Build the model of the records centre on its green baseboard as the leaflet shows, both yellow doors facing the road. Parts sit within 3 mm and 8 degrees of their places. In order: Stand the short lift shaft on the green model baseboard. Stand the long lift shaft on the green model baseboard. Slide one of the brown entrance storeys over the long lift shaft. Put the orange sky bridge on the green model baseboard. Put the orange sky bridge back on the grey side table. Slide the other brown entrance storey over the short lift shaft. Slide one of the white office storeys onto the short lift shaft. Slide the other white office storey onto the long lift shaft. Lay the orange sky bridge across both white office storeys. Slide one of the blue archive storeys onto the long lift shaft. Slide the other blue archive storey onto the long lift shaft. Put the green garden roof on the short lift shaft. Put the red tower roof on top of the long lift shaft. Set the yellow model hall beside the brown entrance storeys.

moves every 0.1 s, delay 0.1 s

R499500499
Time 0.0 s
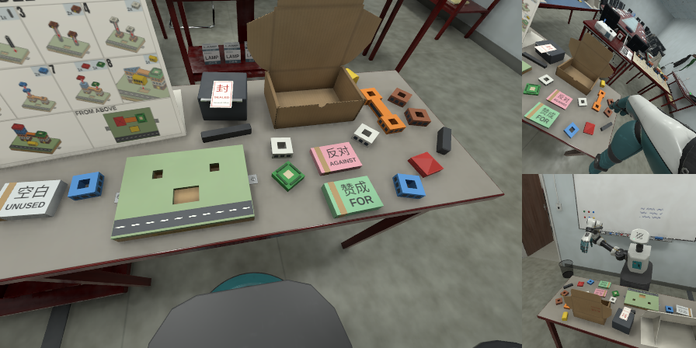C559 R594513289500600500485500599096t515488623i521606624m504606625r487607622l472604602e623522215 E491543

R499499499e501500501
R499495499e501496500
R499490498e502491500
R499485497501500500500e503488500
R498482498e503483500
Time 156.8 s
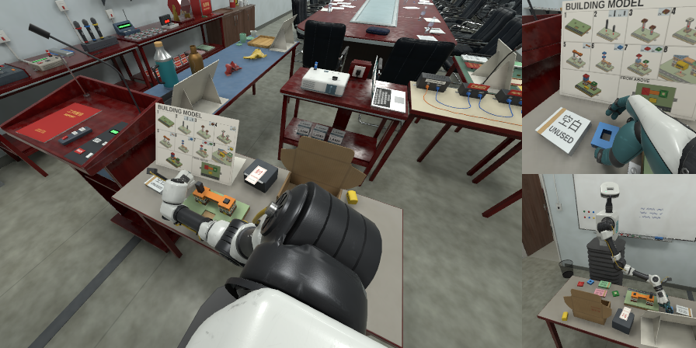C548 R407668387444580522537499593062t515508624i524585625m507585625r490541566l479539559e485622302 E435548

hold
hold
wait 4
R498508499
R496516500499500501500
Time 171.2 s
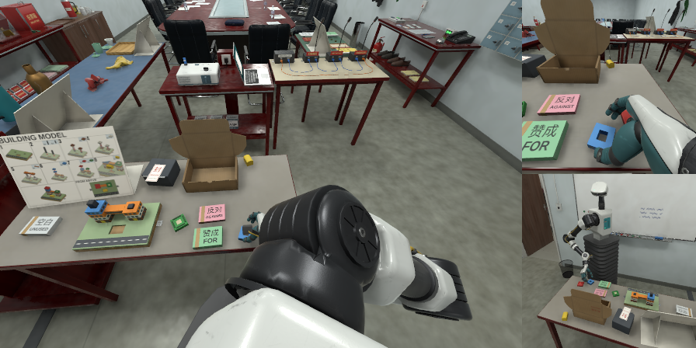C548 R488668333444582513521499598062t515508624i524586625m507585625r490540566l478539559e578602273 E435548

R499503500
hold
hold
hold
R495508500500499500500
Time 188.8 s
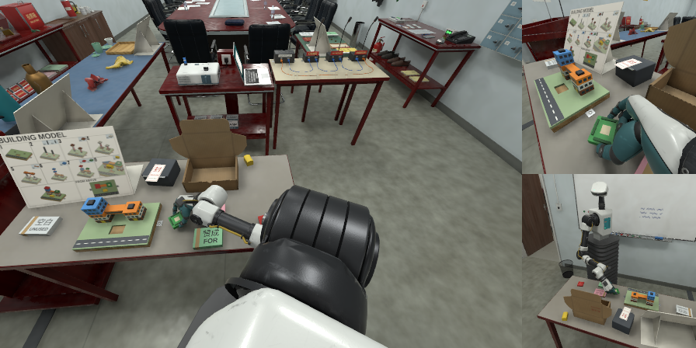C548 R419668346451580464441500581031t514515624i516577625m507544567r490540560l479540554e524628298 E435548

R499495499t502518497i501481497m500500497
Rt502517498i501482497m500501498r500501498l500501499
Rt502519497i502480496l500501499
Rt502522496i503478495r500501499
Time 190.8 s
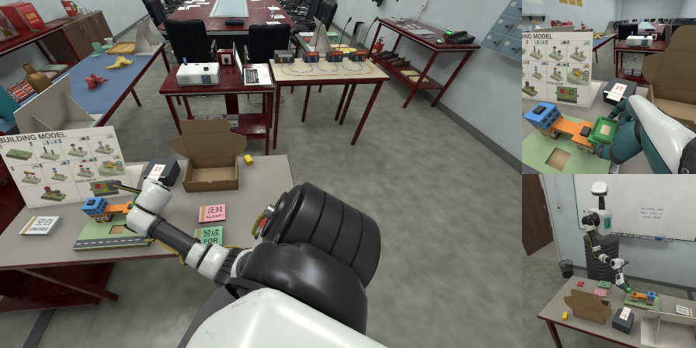C548 R391648353439579495492500600031t515515624i515578625m507545563r490543556l478541551e486627285 E435548

Rt501523496
hold
hold
R491500498
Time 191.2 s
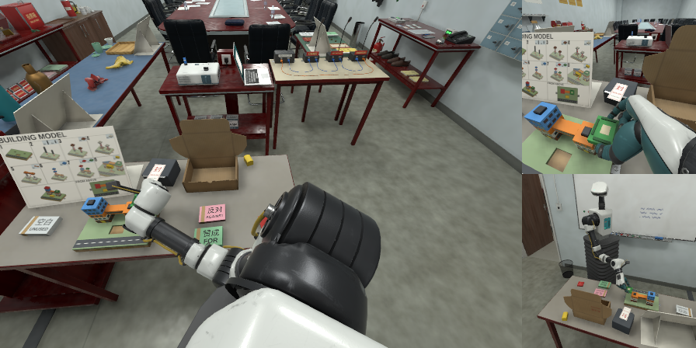C548 R390648353439579495492500600031t515515624i515578625m507545563r490543556l478541551e486627284 E435548

R481501497t502524495
R474502497
R475504497
R481505497500500501500t502525495i502475494
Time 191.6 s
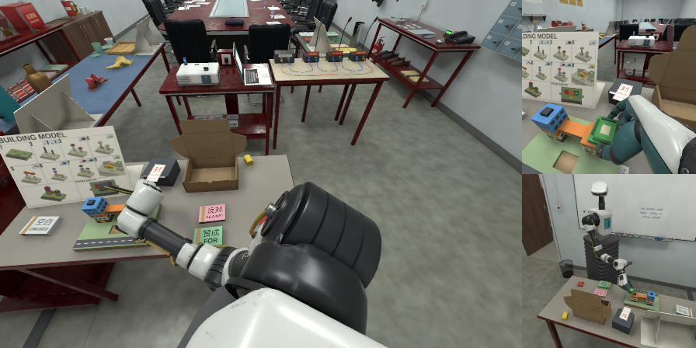C548 R384648352440579495492500600031t515515624i515578625m507545563r490543556l478541551e480625284 E435548

R489506498
R496507498
R499508499
R500510499
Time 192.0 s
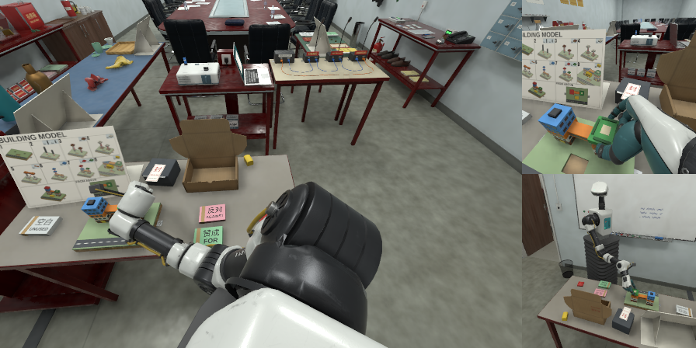C548 R378650352439579495492500600031t515515624i514577625m507545563r490543556l478541551e476622285 E435548

R500510499t501524495i504477495
R501507499
R501504499
hold
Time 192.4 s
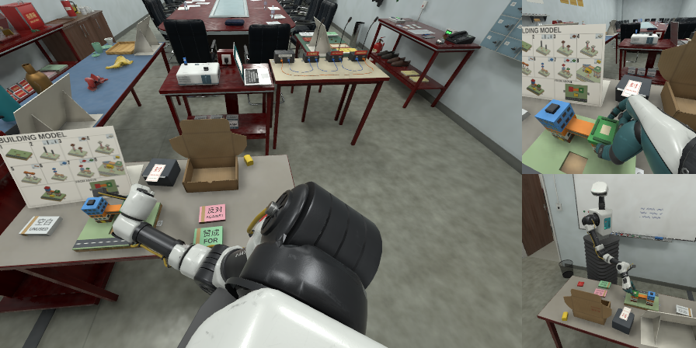C548 R378654352439579495492500600031t515515624i515578625m507545563r490543556l478541551e476623285 E435548

Rt502525495i503475494
hold
hold
Rt501513498i501487498
Rt500501500i499500500
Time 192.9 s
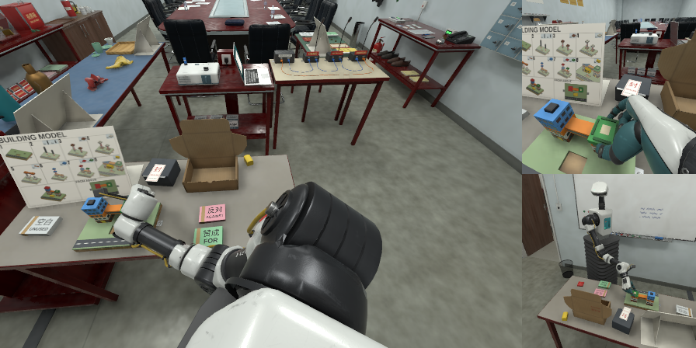C548 R378654352439579495492500600031t515515624i516578625m507545563r490543556l478541551e476623285 E435548

Rt500498500i500502500
Rt500496500i500504500
Rt500492500i500508500m500499503r500499502l500499501
Rm500499506r500497503l501497503
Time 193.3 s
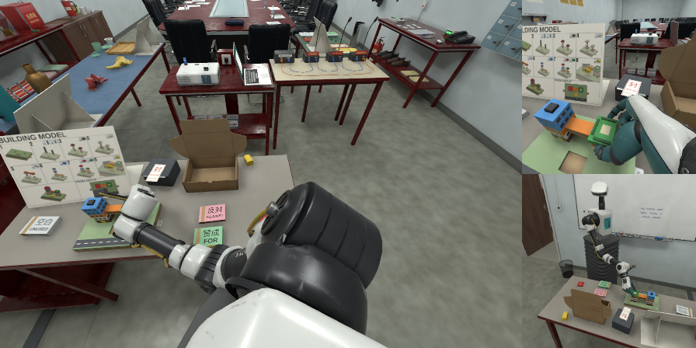C548 R378654352439579495492500600037t515511624i515581625m507545563r490543556l478541551e476623285 E435548

Rt500497500i500503500m500500506r500498506l501498505
R500499499m500500506r500499504l501499503
R503492499t500501500m500500505r500500503l500500502
R508484499499500501500t500499500i500501500m500500504r500500502l500500502
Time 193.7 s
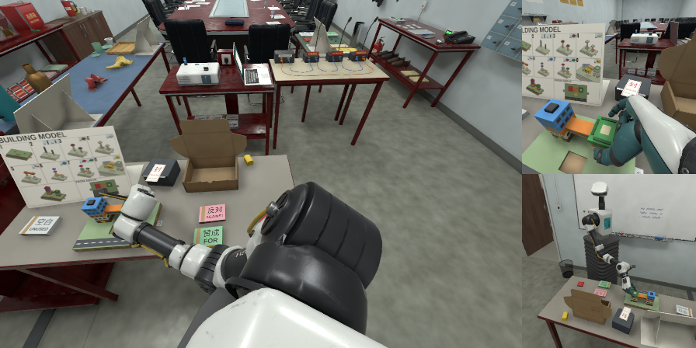C548 R378654352439579495492500600043t515506624i515586625m507544571r490540562l479539555e476623285 E435548

R515477500498502502500t500499500r500500502
R522473500497504504500r500500502l501500502
R533474499495506506500r500500502
R543477498493508506500r500500502l500500502
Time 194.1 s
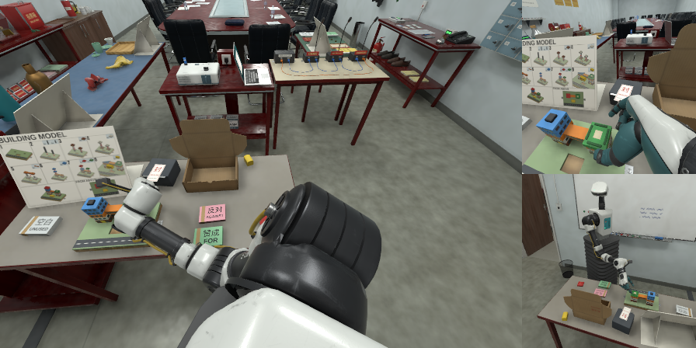C548 R385644352435576495496503600045t515506624i515587625m507544574r490540564l479539558e481625284 E435548

R550483497492508505500
R553490497491508504500
R555496496492508502500
R554499496493509501500
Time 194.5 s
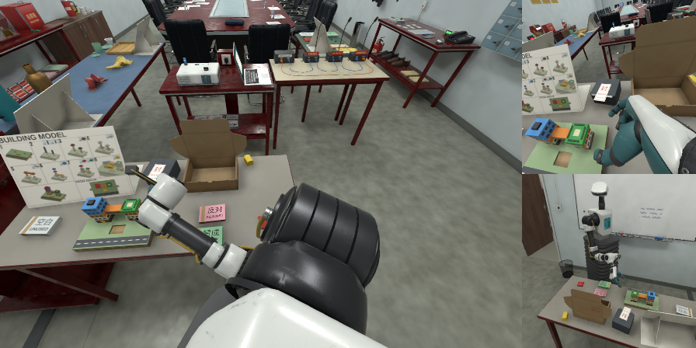C548 R404637351430571495506513599045t515506624i515587625m507544574r490540566l478539559e497630284 E435548

R554503495494510499500
R554505495495511497500
R554506494496514496500
R552507493497516495500
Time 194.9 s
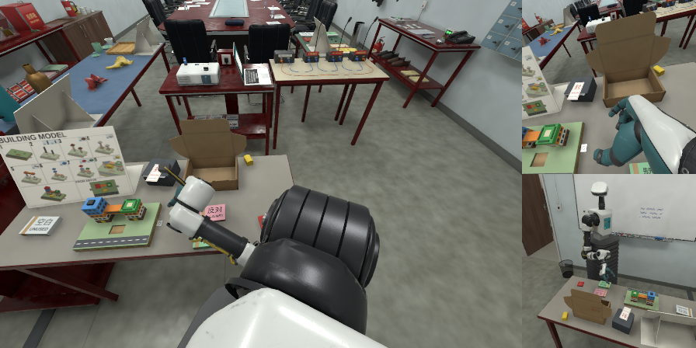C548 R430638350430571500523523595045t515506624i515587625m507544574r490540566l478539559e518632286 E435548

R550508493498517495500
R548508493498518495500
R546509493499519495500
R544509493499519495500
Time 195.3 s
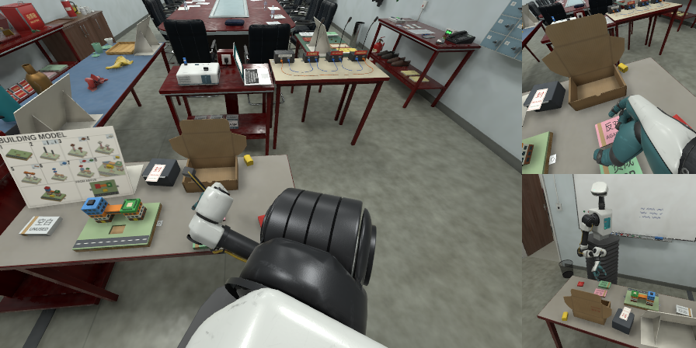C548 R452640347437576514547523585045t515506624i515587625m507544574r490540566l478539559e533630282 E435548

R543510493500518495500
R543511494501518495500
R542512494501519495500
R541511494502519495500
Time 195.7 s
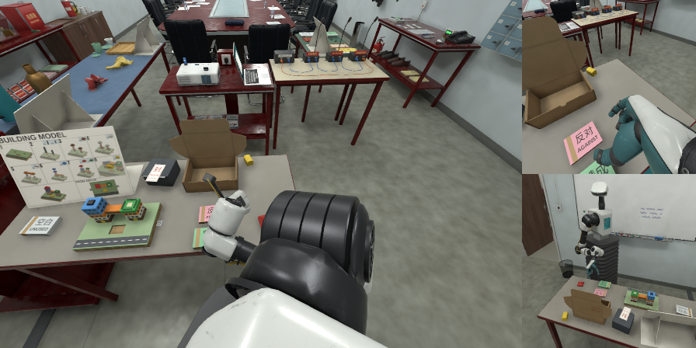C548 R471644346448580530570519569045t515506624i515587625m507544574r490540566l478539559e543628276 E435548

R541513494503518494500
R541516494503518494500
R541520495504517493500
R540524496505517493500
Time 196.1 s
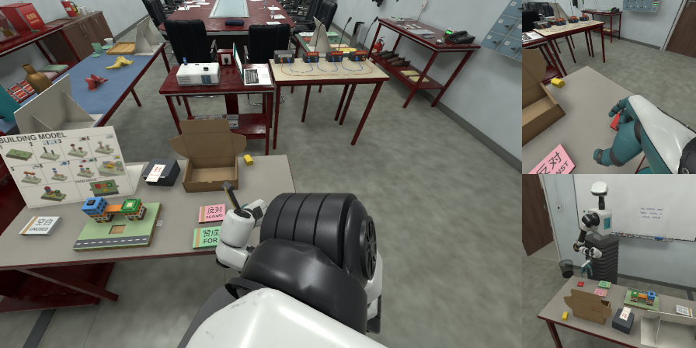C548 R489650344464582545587511549045t515506624i515587625m507544574r490540566l478539559e551624271 E435548

R535530498505515494500
R527534500505512496500
R517531502503509497500
R508523502501505498500
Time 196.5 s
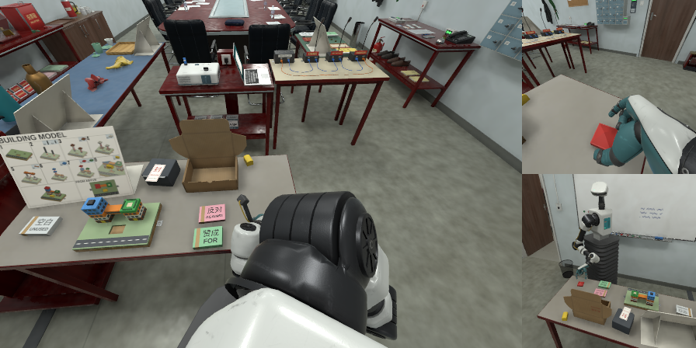C548 R504663344481580557595501531045t515506624i515587625m507544574r490540566l478539559e556621268 E435548

R502513501501502499500
R500506500
R499502500
hold
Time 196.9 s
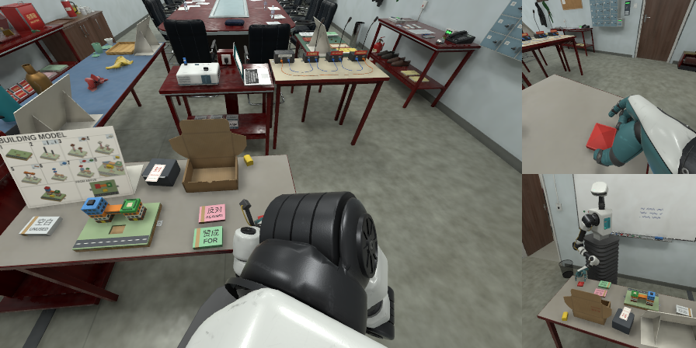C548 R506668345483580558596500528045t515506624i515587625m507544574r490540566l478539559e555622268 E435548

hold
hold
R498506501
R497512504
R497516505499500500500
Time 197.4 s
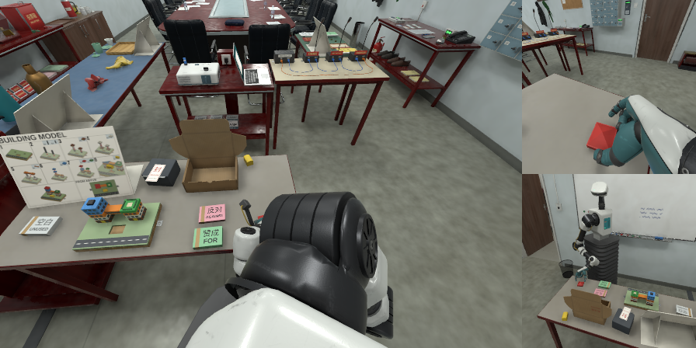C548 R505669346483580558596500528045t515506624i515587625m507544574r490540566l478539559e555622269 E435548

R497516504
R498514501
R499510500
R499506500
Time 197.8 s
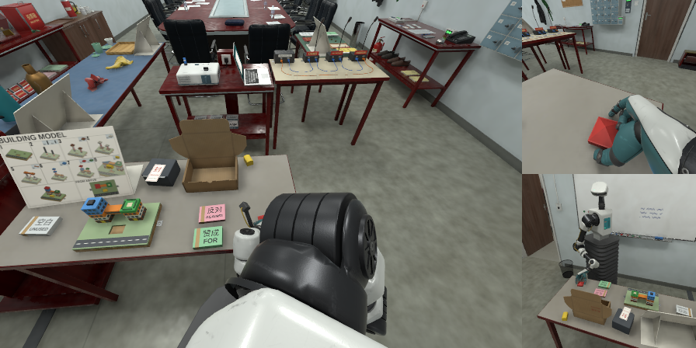C548 R505675347483580558596500528045t515506624i515587625m507544574r490540566l478539559e553623270 E435548

hold
hold
Rt500505500i500494500
Rt500511500i500488500
Rt500511500
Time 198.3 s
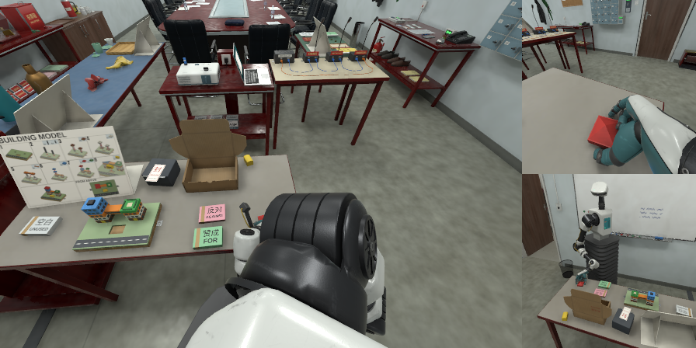C548 R505676347483580557596500528041t515508624i515585626m507544574r490540566l478539559e552623270 E435548

R499501499t500505500i500494500
Rt501519497i502481496m500500498r500501498l501501498
Rt502534492i504467491m500500497r500500497
R499500499t502538489i504463488m500500497r500500497l501500497
R499494500t502541487i504461486m500500497r500500497l500500498
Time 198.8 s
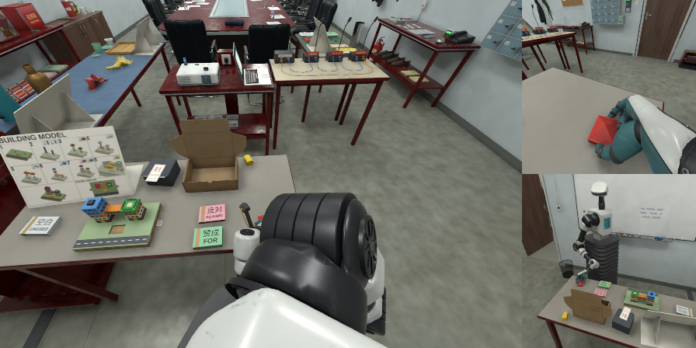C548 R505676347483580557596500528031t516515625i516578625m507544572r490541564l479540558e552623270 E435548

R499486500t503539488i504462487m500500497r500500497l500500498
R499480500t503535490i505465490m500500497r500500497l500500498
R500479499t502530492i503469492m500500497r500500497l501501498
R500483499t502525494i503474494m500500497l501501498
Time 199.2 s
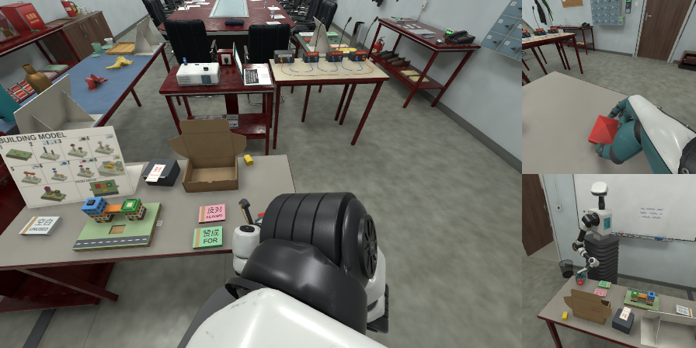C548 R504670347483580557596501528030t515516625i516578625m507544568r490540560l479540555e554622271 E435548

R499489499t501521496i502478496m500500497r500501497l500501498
Rt501518497i503482497m500500497l500500498
Rt501516497i502483497m500501498l500501498
Rt501516498m500501498r499501499l500501499
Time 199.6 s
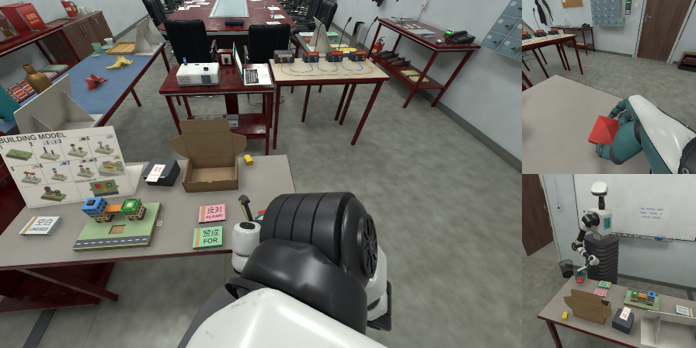C548 R505666347483580557596500528031t515515624i515578625m507544564r490541557l479541552e555622271 E435548

R499500500t501521496i502478496
R498500500t502528494i503472493r499502499
R490498501499497501500t502530493i503471493
R480496502497494503500
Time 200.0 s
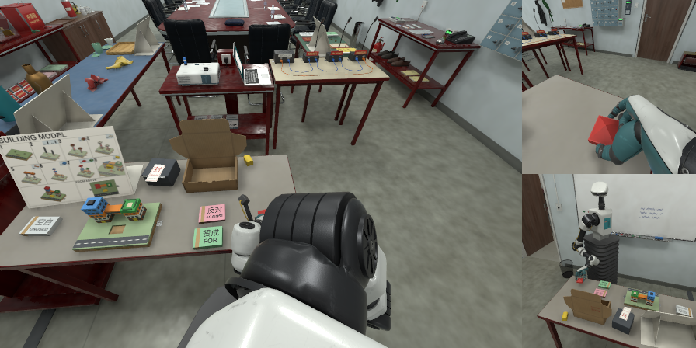C548 R504666347483580557596501528031t515515624i515577625m507545562r490542556l478542551e555622272 E435548

R469492503494490504500
R460490504493487505500t502528493i503472493
R456489504493485506500t502527494i503474494
R454489504494484506500t502526495i503475495
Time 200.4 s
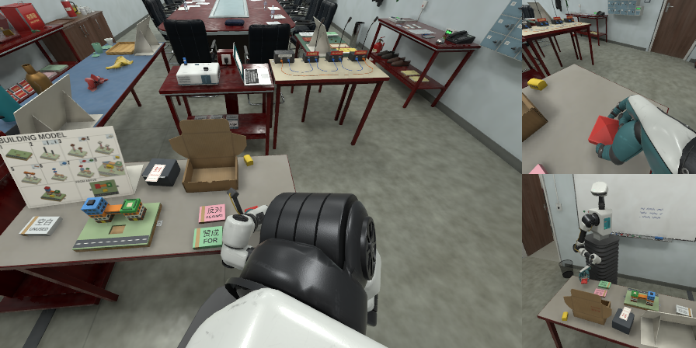C548 R490662348469583547590509542031t515515624i514578625m507545562r490543556l478542551e550624274 E435548

R455488505494483505500t502524495i504476495
R456489505495483505500t502523495i503477495
R456488504496483505500t502522496i503478496
R456488504497483505500i502477495
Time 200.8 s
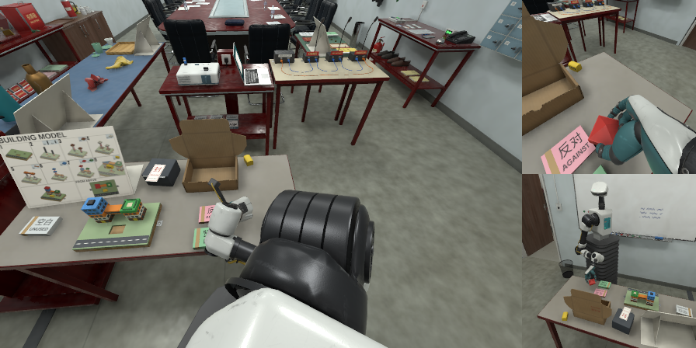C548 R470657350453583530576520562031t515515624i515578625m507545562r490543556l478542551e541628278 E435548

R455488504497483505500t501523496
R454488504498483505500t502523496i502476495
R453488503499482505500
R451488503500482505500
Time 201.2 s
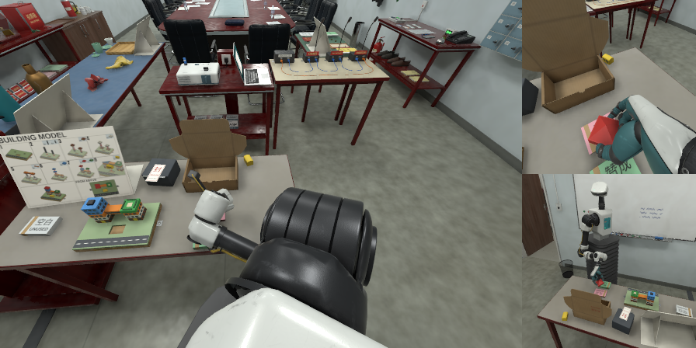C548 R450652351442580513556528578032t515515624i515578625m507545562r490543556l478542551e530630283 E435548

R451488503501484505500
R449487502502485504500
R449487501503486504500
R449487501503488504500
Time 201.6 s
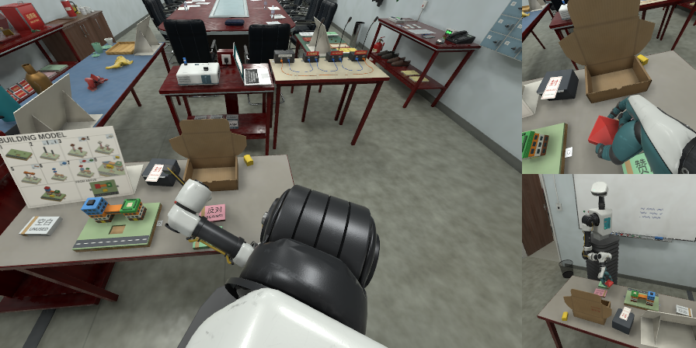C548 R432647352436577501537529588032t515515624i515578625m507545562r490543556l478542551e515632286 E435548

R449488501505489503500
R448488500506490502500
R449489499506490501500
R448490499507491500500
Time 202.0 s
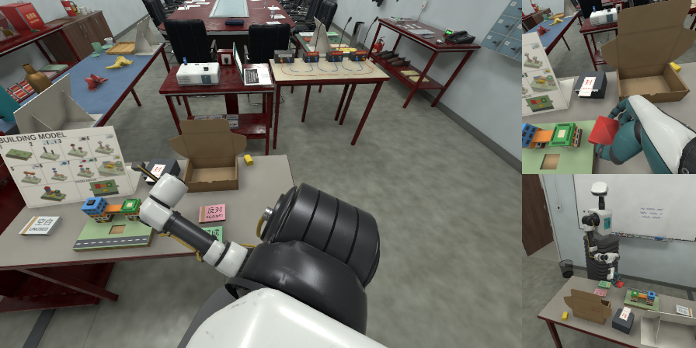C548 R407641352433574495519524595032t515515624i515578625m507545562r490543556l478542551e497630286 E435548

R448492498508491500500
R448493498508491499500
R448495498508492498500
R448496497508492498500
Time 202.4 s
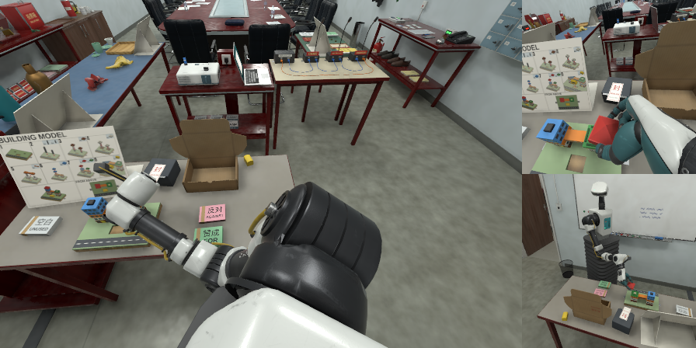C548 R385637352435576494505513599032t515515624i515577625m507545562r490543556l478542551e479624285 E435548

R451500496508492498500
R456502496507493498500
R467503496505495499500
R479503497503497499500
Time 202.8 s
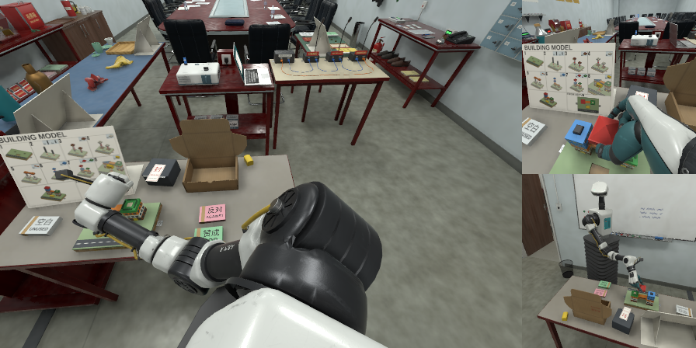C548 R365637351439579494494503600032t515515624i515577625m507545562r490543556l478542551e464615286 E435548

R490503498502498500500
R496501499
hold
R500500499
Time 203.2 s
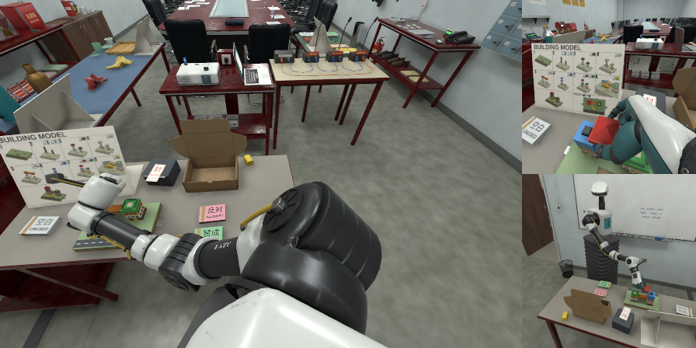C548 R360638350439579495492500600032t515515624i515577625m507545562r490543556l478542551e460611286 E435548

R500500499
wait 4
R501500499
hold
R501500499
Rt501524495i503477495
hold
hold
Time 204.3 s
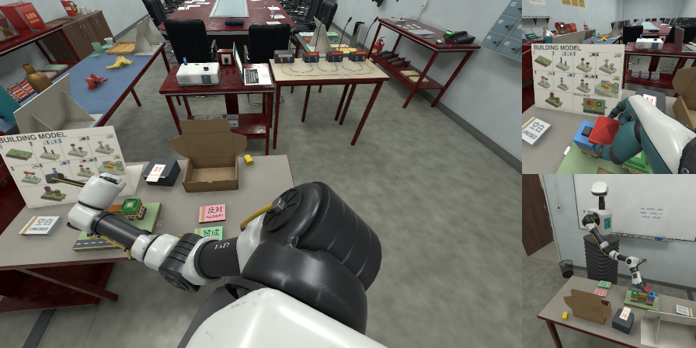C548 R360638350439579495492500600032t515515624i515578625m507545562r490543556l478542551e460611286 E435548

R491500498500500499500t501525495i502475494
R481501498t502526495i503474494
R474501497
R475504497501499499500i503475495
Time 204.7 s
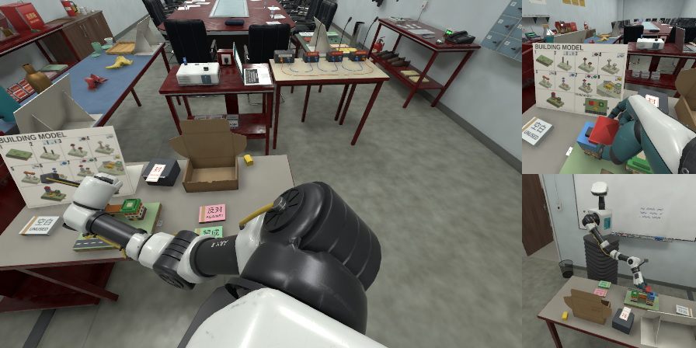C548 R356638350440579495492500600031t515515624i515578625m507545562r490543556l478542551e457608287 E435548

R481505498
R489506498
R496507499
R499508499t502524495i503476494
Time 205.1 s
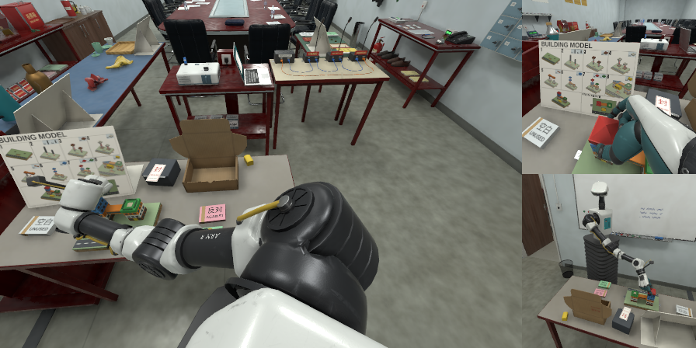C548 R349640349441580495491500600031t515515624i515578626m507545562r490543556l478542551e450600290 E435548

R501509499
R501508499t502523496i503477495
R501507499
Rt502525495i502475495
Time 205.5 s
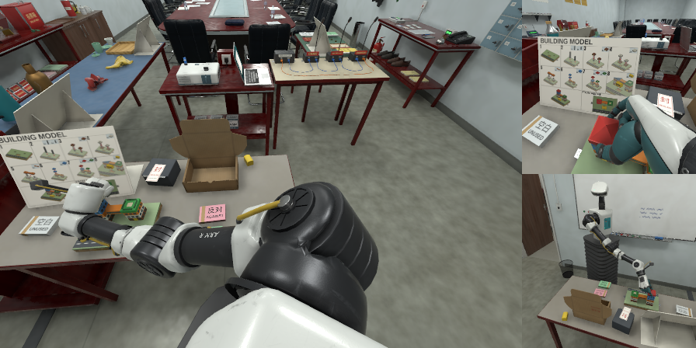C548 R348644349440580495491500600031t515515624i515578625m507545562r490543556l478542551e450599290 E435548

R501501499
hold
hold
Rt503524495i503477495
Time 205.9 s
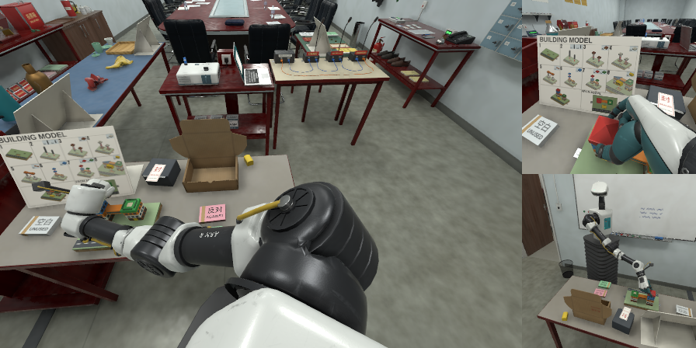C548 R348644349440580495491500600032t515515624i514577626m507545562r490543556l478542551e450599290 E435548

Rt502518497i502483497
Rt500506499i500494499
Rt499499500i500501500
R500500499500501501500t499497500i500503500
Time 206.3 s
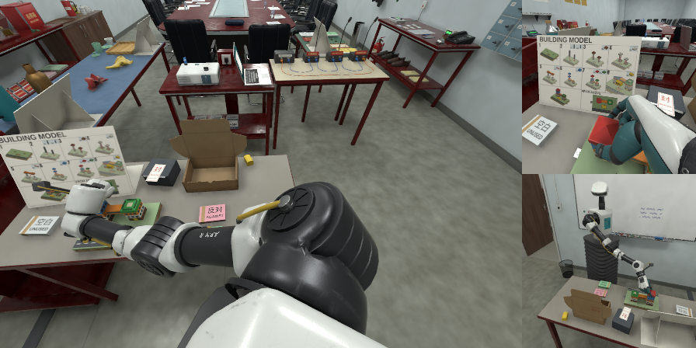C548 R348645349440580495491500600032t515514624i514578626m507545562r490543556l478542551e450599290 E435548

Rt500495500i500504500
R500501499500500500500t500492500i500508500m500499505r500498504l501498502
Rt500495500i500506500m500498507r500499504l501497503
Rt500498500m500499508r500498507l500498505
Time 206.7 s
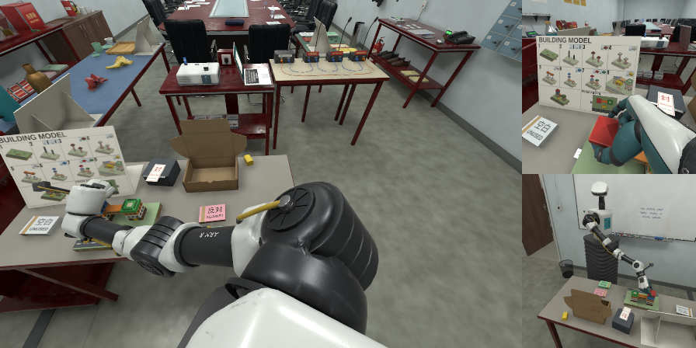C548 R348645349440580495491500600043t515507624i514585626m507544565r490541558l479540552e450599290 E435548

R501498499i501500500m500500506
R504492499m500500504r500500503l500499503
R507485499t500501500m500500503r500500502l501500502
R511482499r500500502l501500502
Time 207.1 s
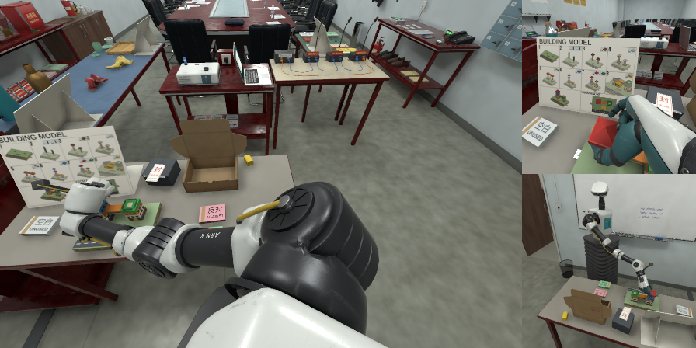C548 R349642349440580495491500600043t515506624i515586626m507543573r490541564l478538557e451600290 E435548

R514483499500501501500r500500502l500501502
R523488499500502501500t500505500i500495500m500500499r500500501l500500501
R532493499t501501500i500499500m499500500r500500501l500500501
R543500498
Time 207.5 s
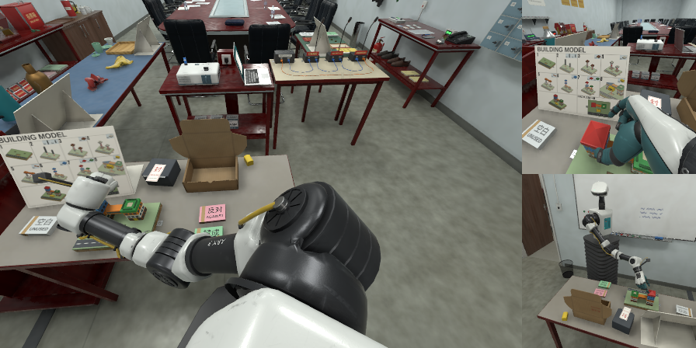C548 R355636350439579496493500600041t515508624i515585626m507543574r490540566l478539559e456607287 E435548

R548506498t500498500m500500501
R547509498
R541508497500499499500
R529506497500498499500
